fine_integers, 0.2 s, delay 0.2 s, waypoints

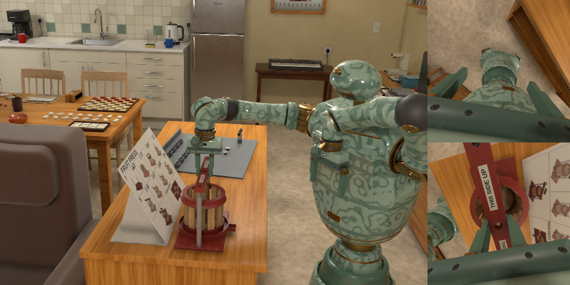R 570 -204 220, 2 3 -100, 80 -61 0, 30. L 288 72 226, 0 0 -100, 0 -100 0, 110. Base. Camera 1256 973 832, -49 -80 -35, -86 52 2
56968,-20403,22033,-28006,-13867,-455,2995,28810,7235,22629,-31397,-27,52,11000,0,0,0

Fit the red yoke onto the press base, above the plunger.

56968,-20403,21233,-28003,-13882,-460,0,28749,7265,22580,-31410,-28,14,11000,-3,4,0
